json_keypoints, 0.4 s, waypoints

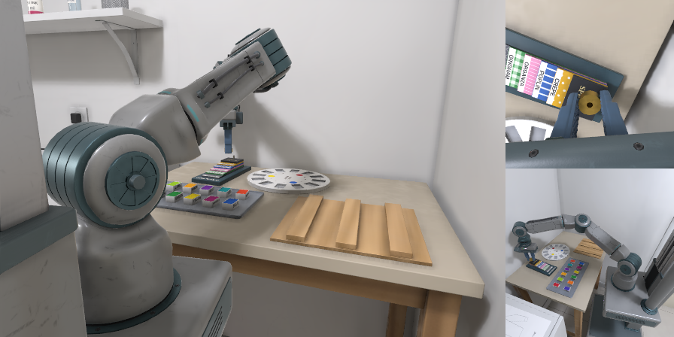R 701 18 70, 0 -1 -100, 97 25 0, 23. Base. Camera -296 -246 255, 96 18 -23, 19 -98 1
{"arm": {"points": [700.6, 19.3, 190.4, 679.9, 13.0, 70.4, 722.0, 23.7, 70.4]}, "base": [0.0, 0.0, 0.000]}

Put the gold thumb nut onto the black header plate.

{"arm": {"points": [701.9, 15.5, 190.3, 684.9, 10.2, 70.3, 719.7, 18.9, 70.3]}, "base": [0.1, 0.0, 0.001]}
